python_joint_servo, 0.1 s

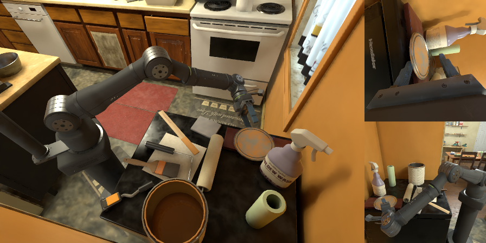R joints 10 77 39 -77 90 26, 702 -335 50, -25 -95 -21, -5 -20 98, 70. Camera 257 -658 704, 23 58 -78, 89 -44 -7
arm.servo_j([0.167, 1.337, 0.681, -1.342, 1.566, 0.458])
arm.gripper.move(0.070)

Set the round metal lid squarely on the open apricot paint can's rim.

arm.gripper.move(0.030)
